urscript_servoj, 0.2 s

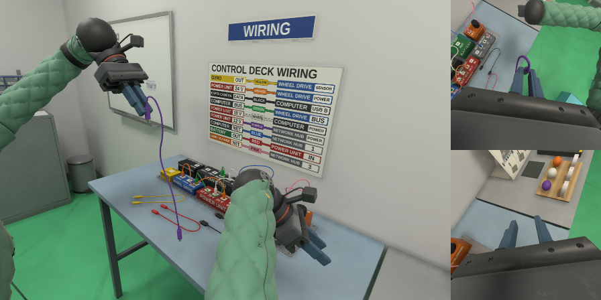R joints 100 77 -93 119 44 -93 -93, 735 -580 205, 51 -58 -64, -75 -66 0, 36. L joints 128 25 -84 118 107 -58 37, 507 -192 472, 27 -58 -76, -91 -42 0, 12. Torso joints 530. Base. Camera 299 -764 587, 60 73 -34, 78 -62 4
servoj([1.7412, 1.3433, -1.6307, 2.0749, 0.7666, -1.6259, -1.6202]) # right
rq_move(172) # right
servoj([2.2381, 0.4278, -1.4688, 2.0630, 1.8732, -1.0113, 0.6518]) # left
rq_move(228) # left
set_torso([0.530])
set_base([0.000, 0.000, 0.0000])

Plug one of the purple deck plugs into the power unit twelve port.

servoj([1.7450, 1.3482, -1.6284, 2.0631, 0.7657, -1.6167, -1.6354]) # right
servoj([2.2449, 0.4247, -1.4583, 2.0436, 1.8884, -1.0225, 0.6406]) # left
rq_move(255) # left
set_base([0.000, 0.000, 0.0001])
